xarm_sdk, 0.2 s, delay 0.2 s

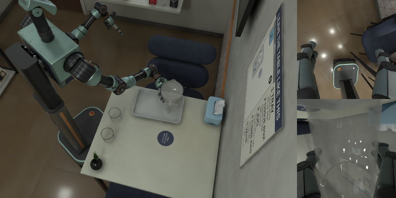R 476 -505 128, -23 -97 -8, 97 -23 0, 113, tips 0 -66 147, 12 64 148, -12 65 148. L 609 190 147, 25 -22 -94, 1 -97 23, 126, tips 0 75 145, 12 -74 147, -12 -74 147. Base. Camera -248 -1033 1580, 36 37 -86, 70 -72 -1
right.set_servo_cartesian([476.4, -505.0, 127.6, 179.8, 85.2, 76.7])
right.set_gripper_position(762)
right.move_thumb(0.0, -65.7, 146.8)
right.move_index(11.5, 63.5, 148.3)
right.move_middle(-11.5, 65.4, 147.7)
left.set_servo_cartesian([609.3, 189.8, 147.2, 166.6, -13.7, 3.6])
left.set_gripper_position(850)
left.move_thumb(0.0, 75.1, 145.5)
left.move_index(11.5, -74.1, 146.5)
left.move_middle(-11.5, -74.1, 146.5)
base.move(0.0, 0.0, 0.0)

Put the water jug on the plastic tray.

right.set_servo_cartesian([476.1, -504.6, 120.5, 183.3, 85.1, 80.1])
right.set_gripper_position(661)
right.move_thumb(0.0, -34.7, 149.8)
right.move_index(11.5, 39.7, 151.3)
right.move_middle(-11.5, 39.6, 150.9)
left.set_servo_cartesian([608.9, 190.0, 147.4, 166.6, -13.7, 3.6])
left.move_thumb(0.0, 75.2, 145.4)
base.move(-0.1, 0.0, 0.0)
